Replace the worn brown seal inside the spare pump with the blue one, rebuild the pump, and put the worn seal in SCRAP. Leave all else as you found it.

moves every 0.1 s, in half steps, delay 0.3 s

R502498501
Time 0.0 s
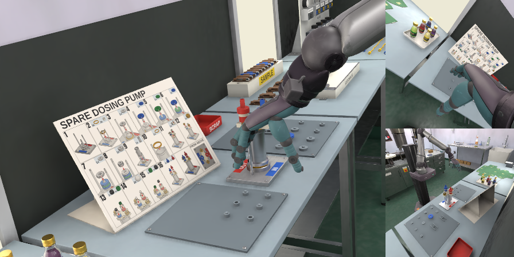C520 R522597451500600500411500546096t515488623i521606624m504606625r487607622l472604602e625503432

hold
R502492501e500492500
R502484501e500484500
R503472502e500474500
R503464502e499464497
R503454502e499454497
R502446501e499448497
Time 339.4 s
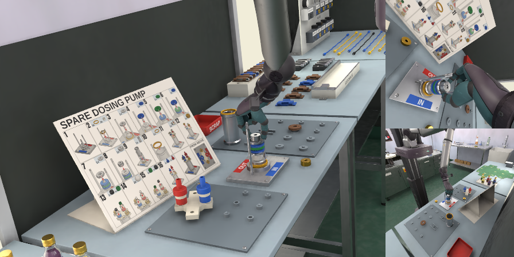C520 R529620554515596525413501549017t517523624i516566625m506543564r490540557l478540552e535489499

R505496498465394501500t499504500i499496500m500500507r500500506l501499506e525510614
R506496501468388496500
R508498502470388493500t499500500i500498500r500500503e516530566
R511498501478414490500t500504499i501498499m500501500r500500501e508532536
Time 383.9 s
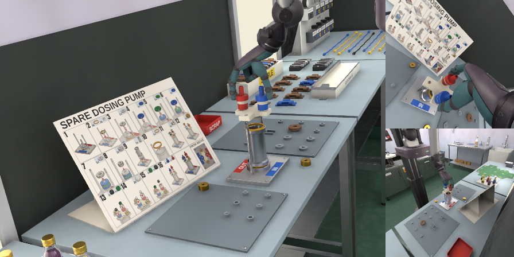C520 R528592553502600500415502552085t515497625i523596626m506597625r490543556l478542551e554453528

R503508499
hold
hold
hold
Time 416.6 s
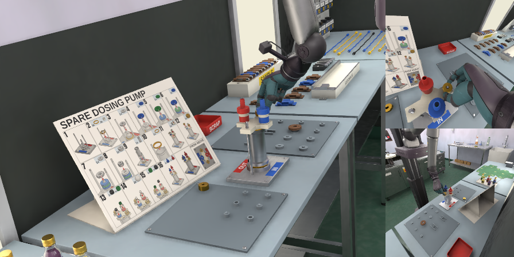C520 R535607564454588493487500599013t514527624i516565626m506545562r490543556l478542551e549477543

R497498510500382500500t500501500e513516526
R499498506500378500500e495526504
R497500505500368500500e486538497
R496500503501356498500t502501500i499500501m500498509r500498507l501497507
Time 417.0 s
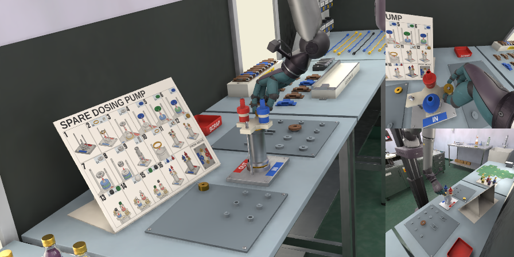C520 R534607564461588473442499581018t513522624i516565625m506545562r490542556l478542551e554478552

R496500503501348498500t501504500m500498512r500498510l501497509
R496498500499348497500t501509499i500496499m500499508r500499507l501498506
R500498500499382497500t501514497i502490497m500501499r500501500l500501499
R500498500499426497500t501514497i502490497m500500497r500500497l501500497
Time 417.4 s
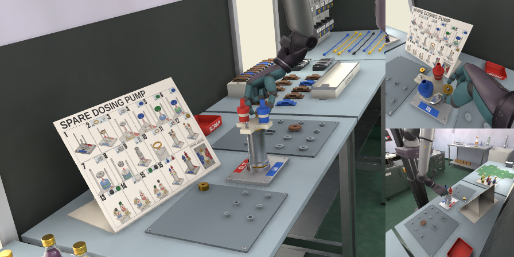C520 R533607564489588455402499521018t515522624i516566625m507543567r490541560l479540554e552485551

R503498499499472497500t500514497i501489497m500500497r500500497l501500497
R504498500500504500500t500512497i501488496m500500497r500500497l501501498
R506498501500550500500m500500497l500500498
R511498501500596500500i502487496m500500497r500500497l500500498e519454515
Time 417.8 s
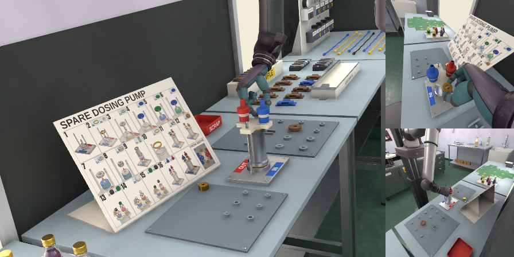C520 R534607564517588456407500464012t516527624i516564625m507544570r490541562l479540556e550491550

R513498500500630500500m500500497r500501497l500500498e526440519
R514498499500646500500e525438513
R514498496500644500500e522446510
R513498493500636500500t503514497i501490497m500501498r499501499l500501499
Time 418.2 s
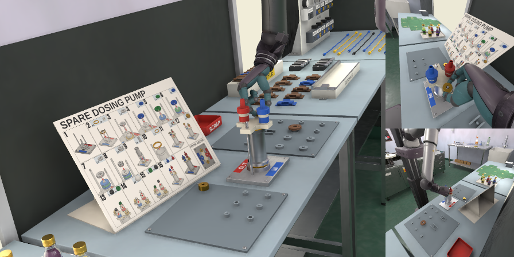C520 R534607564508588454402500482012t515527624i516564624m507543566r490541559l479540554e551488551

R512498491499628497500
R510498490499622497500
R508498489501618498500e458492434
R508500489501604498500e455496428
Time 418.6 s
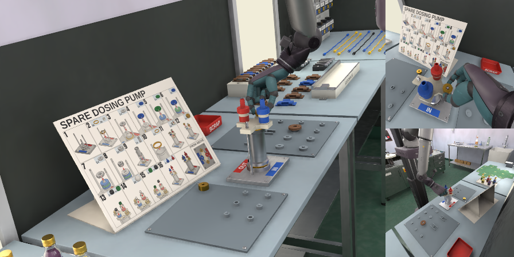C520 R534607564469588464423499564013t514525624i516562624m507544563r490542557l479541552e554479552

R508500490502578501500
R504498493502550501500
R502498496500526500500
R501498498
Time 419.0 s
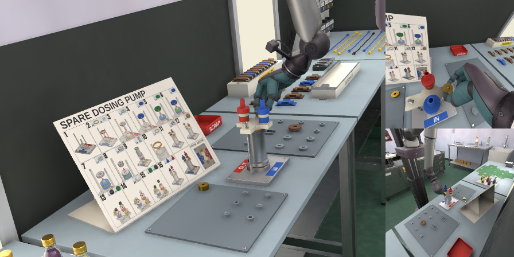C520 R535607564455588488475500597012t514527624i515564625m507545563r490542557l478541551e548477543

R501498498500504500500
hold
hold
R502498501500482500500t502509498i501490497r500501499
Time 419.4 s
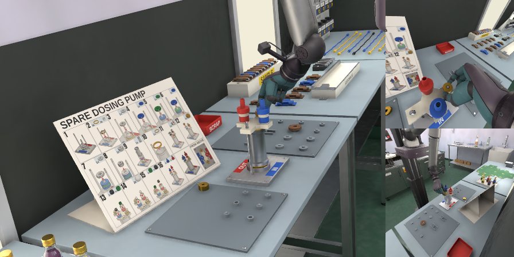C520 R535607564453588496491500600012t515527624i515564625m507545563r490542557l478541551e547477540

R500498504500462500500t501504499i501496499
R498498508500434500500t500499500i500501500r500499500
R497498510499410502500t500497500i500503500r500499500e537506561
R497498510499392502500e536508559
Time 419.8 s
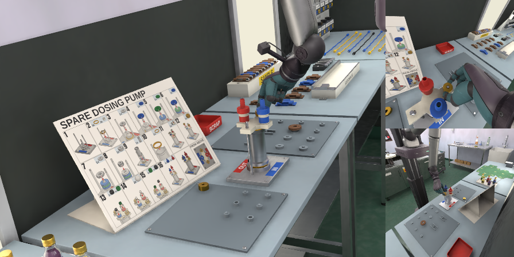C520 R535607563453588495490500599012t515527624i515565625m507545563r490542556l478541551e547477540

R500500509499382502500t500499500e513522530
R501500507500376500500e497532510
R499500506500366500500
R495498504501354498500i500498501m500499508r500499508l500498506e487550500
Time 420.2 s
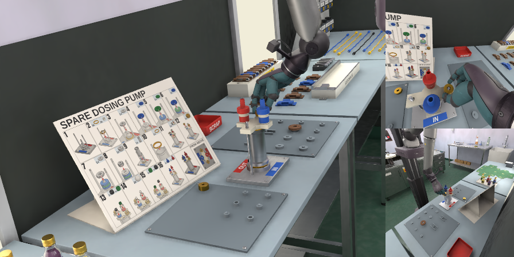C520 R533607564461588473442500582018t515523624i515568625m507545563r490542556l478541551e552479549

R496500503501348498500i500497501m499499512r500498510l501498508
R497498501501348498500t499503500i500501500r500499508
R500498500499382497500t500508499i501497499m500501503r500500502
R503498499499428497500t500512497i501492497m500500498r500501498l500501498
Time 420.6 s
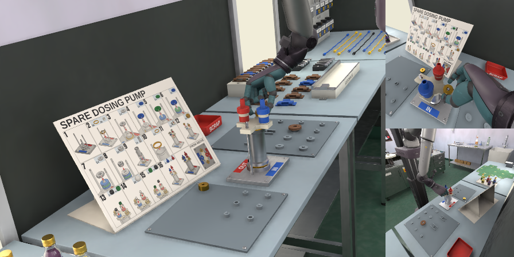C520 R533607564484588456405499531019t516521625i515568625m507544565r490541558l478540553e551484550

R504498500499472497500t501515496i502488496m500500497r500500497l501500497
R504498500500504500500m500500497r500500497l501500497
R506498501500550500500i502488497m500500497r500500497l501500498
R509498500500598500500m500500497r500500497l500500498e517450514
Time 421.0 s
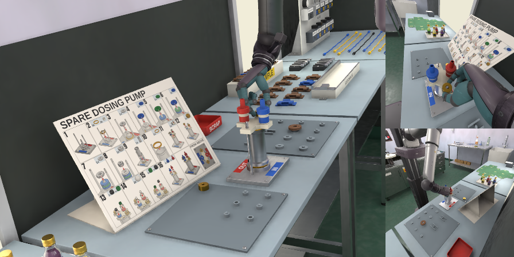C520 R534607564518588457408500461013t516527624i516565625m506543572r490541564l479540558e548493548

R512498500500632500500i501488497m500500497r500500497l500500498e520440513
R513498498500646500500m500500497r500500497l500500498e519438508
R514498496500644500500t503514497i501490497m500500497r500501497l500501498e520444509
R514498492500638500500e509456496
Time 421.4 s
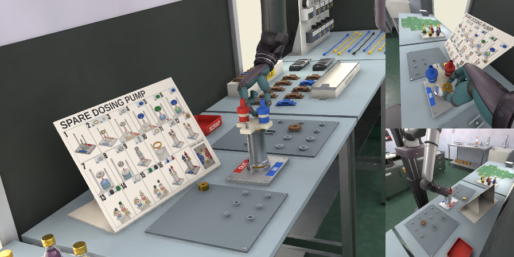C520 R534607564504588453400500491012t514527624i516564625m506544568r490540561l479539555e550487550

R512498491499632497500i501492498m500500497l500501499e490470472
R510500490499626497500t504516497m500501498r500501499l500501499
R508500489501622498500
R508500489501604498500
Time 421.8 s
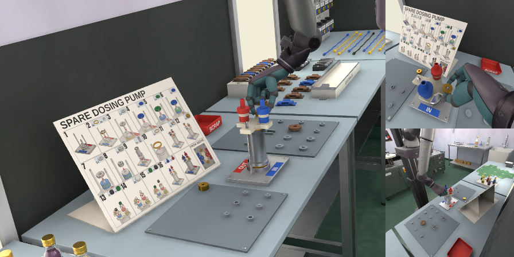C520 R534607564472588461418499557013t514525624i516562624m506544565r490541558l479540552e553481550

R506500489500576500500t506514497i501490497m500501499r499501499l500501499
R503500495500538500500t503506499i501495499r500501499
R501500498502500501500t499499500i500499500m500499500r500499500l500499500
R500500504502460501500t499496500i500501500m500499501r500499501l500499501
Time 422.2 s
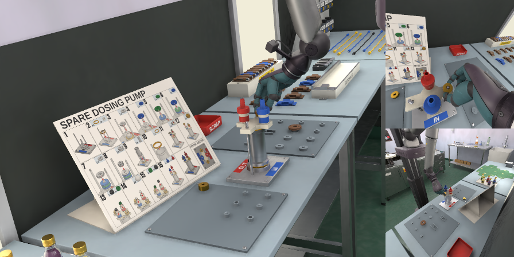C520 R535607564455588489476500597012t513527624i516564625m506545563r490542557l478541551e547478540

R496500507502424501500t499495500i500502500e525508550
R497500510500400500500e536508563
R497498510500386500500e528512549
R498498508500378500500e520518538
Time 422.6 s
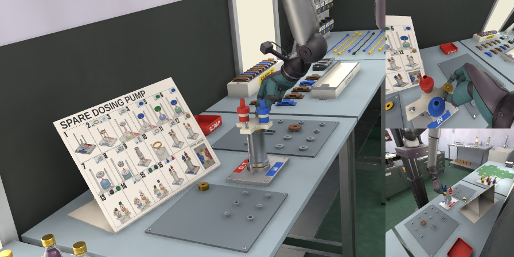C520 R535607564455588489475500597016t513525624i516566625m506544563r490541557l478541552e548478543

R497498505500370500500e513526530
R497498505500360500500t500501500e500540516
R497500505499352497500t502504500i500498500m500499511r500499509l501498508
R497500501499346497500t502509499i500494499m500499510r500499508l501498507
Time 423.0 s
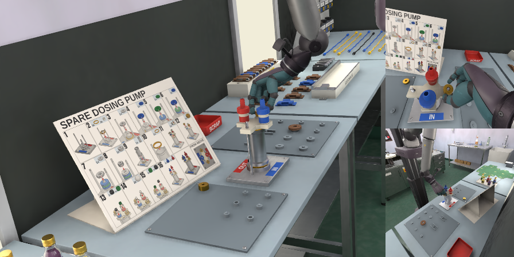C520 R533607564469588465423499564020t513521624i516567626m506544563r490541557l478541552e552481549

R498500499500362496500t502514497i501489497m500500504r500500503l501500503
R500498500499404497500t501516496i501488496m500500497r500500497l501501497
R502498501r500500497l501501497
R504496500500488500500t500513497i502488496m500500497r500500497l500500498
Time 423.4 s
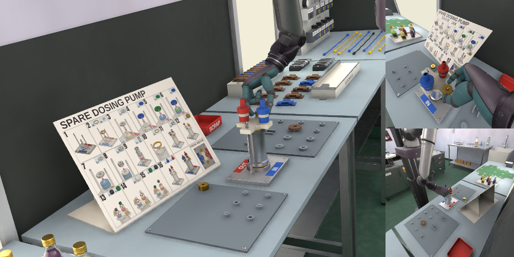C520 R533607564504588453401499489015t515523624i516564625m506543572r490540564l479539558e550490549

R506496501500524500500m500500497r500500497l500500498
R508496502502574501500i502487496m500500497
R512498502500616500500t500511497m500500497r500501497l500501498
R513498500500640500500e524438515
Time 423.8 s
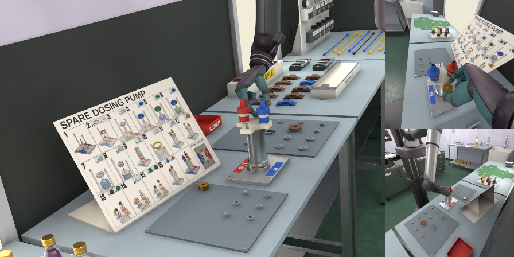C520 R534607564518588456408500462012t516527624i516564625m507543568r490540560l479540555e549492549

R514498499500646500500t502512497m500501498l500501498e525442513
R514498496500642500500r500501499
R513498493500636500500
R512498491499628497500t503514497i501489497m500501499r499501499l500501499
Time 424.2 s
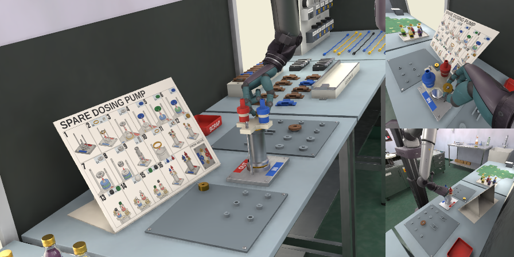C520 R534607564489588454402499521012t514526624i516563625m507543565r490541557l478541552e553483551

R510498490499622497500e465486440
R510498490501614498500
R508498490501590498500
R507498492500560500500t503510498i501491497r500501500
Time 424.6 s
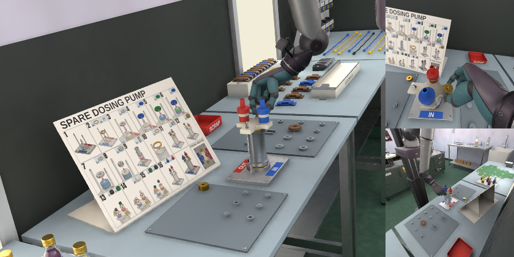C520 R534607564461588473443500582013t513525624i516562625m507545563r490542556l478542551e552478548

R504498497500518500500t501503500i501496499r500501500
R502498501502480501500t499498500i500500499r500499500
R499498506502440501500t499496500i500502500r500499500
R495500509502410501500t499496500
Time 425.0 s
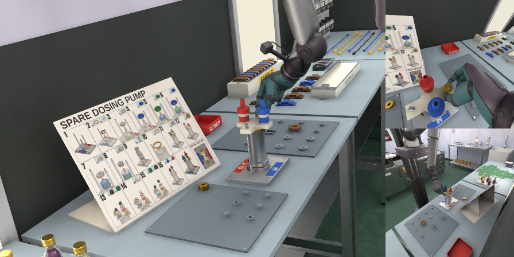C520 R535607564454588493486500599013t514527624i515564625m507545563r490543556l478542551e547477540

R494498511499392502500t500498500e535510560
R497500510500380500500t500501500i500502500m500500501r500500501l500499501e509524525
R498500508500374500500m500499502r500500502e493536505
R495500504500364500500t500502500l500500501e487546500
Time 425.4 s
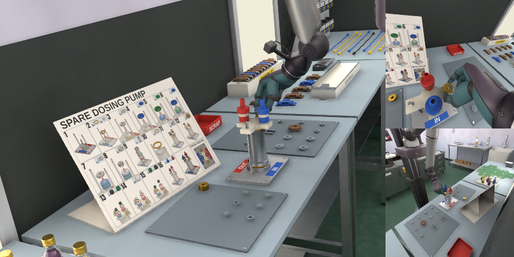C520 R534607564458588480457500590018t513523624i515566625m507545563r490542556l478542551e551478548

R495498502498354499500t501501500i500497500m500499510r500498509l501498508
R495498502499346497500t501505500i500497500
R497500501499346497500t501510498i501493498m500500505r500500504l501499504
R500500500501380498500t501515497i502490497m500500497r500501498l501501498
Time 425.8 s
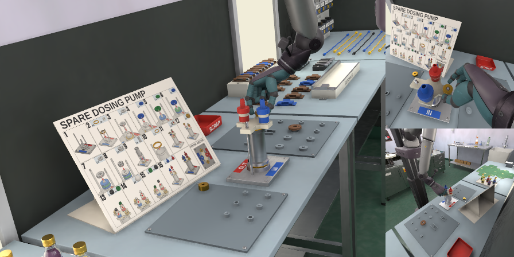C520 R533607564479588458409499541020t514521624i515568625m507544565r490542558l478541552e550484548

R503498499501424498500t500515496i501490497m500500497r500500497
R504498500501470498500t500514497i501490498m500500497r500500497l501500498
R504498500500502500500t500512497i501489497m500500497r500500497l500500498
R506498501500550500500l500500498e506480506
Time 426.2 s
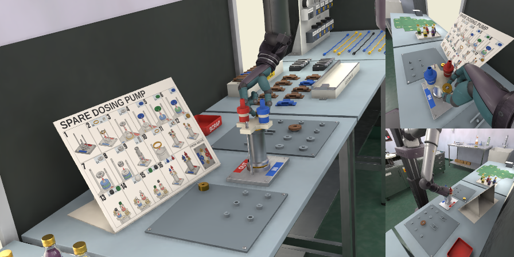C520 R534607564512588455404499473013t516525624i516563624m507543571r490541564l479540557e548492548

R511498501500596500500i502488496m500500497r500501497l500500498
R513498500500632500500
R514498499500648500500m500500497r500501497l500501498e519436508
R514498496498648499500e516444504
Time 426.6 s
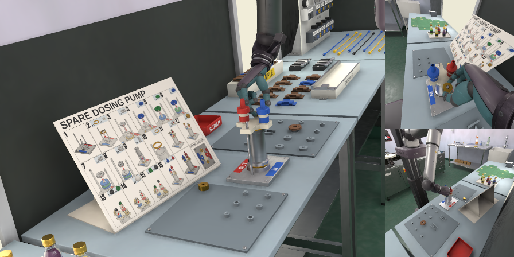C520 R534607564512588455403500474012t515527624i515564625m507543567r490540560l479540554e548490548

R513498493498640499500
R512498491498632499500t503514497i501491498m500501499r500501499l500501499
R510500490501626498500
R508500489501620498500e461486429
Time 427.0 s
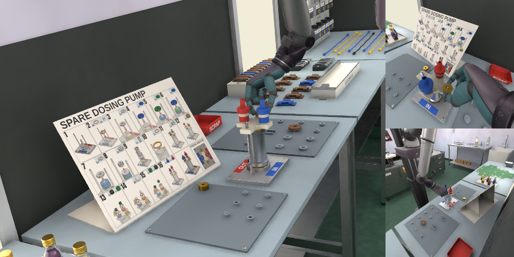C520 R534607564480588457409499542013t514525624i516562624m507543564r490541557l478541552e551483549

R508500489501600498500
R506500489500574500500
R504500493500544500500
R502500496500522500500t504511497i502488496m500501499r499501499
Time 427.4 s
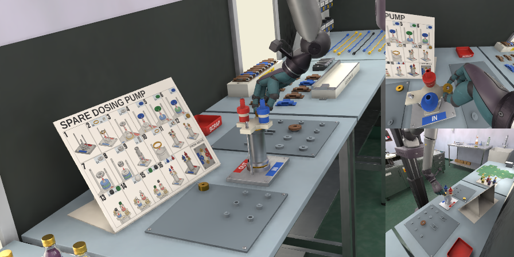C520 R535607564456588484466500594013t514526624i515563625m507544563r490542556l478542551e547478541

hold
hold
hold
hold
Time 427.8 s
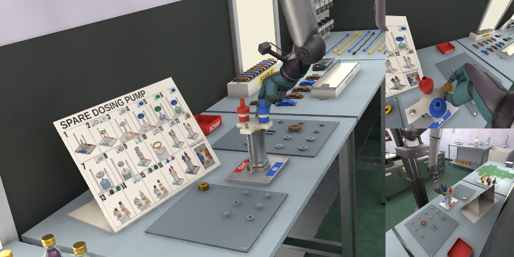C520 R535607564453588496491500600012t515527624i516564625m507545563r490543556l478542551e545478536

R500498500500482500500t502508499i501491498
R501498503500462500500t500502500i500497500
R499498506500434500500t500499500i500501500
R497498510499410502500t500497500i500502500e531510560
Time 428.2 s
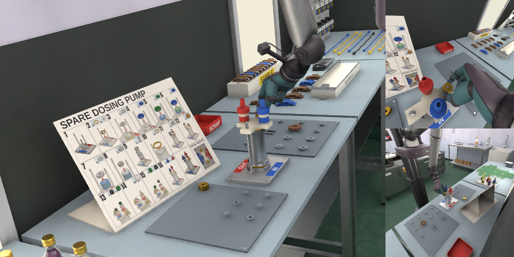C520 R535607564454588495490500599013t515527624i516564625m507545562r489543556l478542551e545478537

R497498510499392502500e530514557
R497498510499380502500e524520547
R498498508500372500500e517528536
R499498506500362500500e507536524
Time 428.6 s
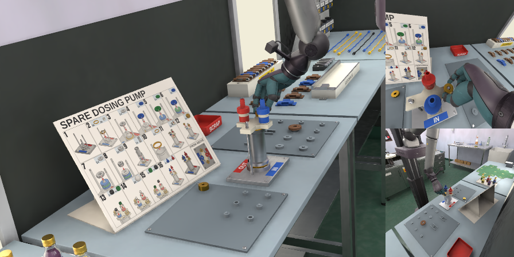C520 R534607564458588480456500590017t515524624i515566625m507545562r489543556l478542551e548479543

R497500505501352498500i500498500m499498512r501497510l501497509
R498500504501346498500t499506499i500497499l501497508
R498498504501350498500t499511498i501492498m500499506r500499505l501499504
R501498503499386497500t500516497i502488497m500500497r500501498l500500498
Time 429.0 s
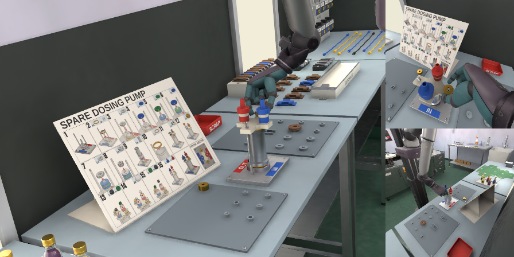C520 R533607564485588455404499529019t516522625i515566625m507544565r490542558l478541553e551484549

R501498503499432497500m500500497r500500497l501500497
R502498501501476498500t499513497i501488497m500500497r500500497l501500498
R504498500500508500500i501487496m500500497r500500497l501501498
R506498501500554500500i502486496m500500497l500500498
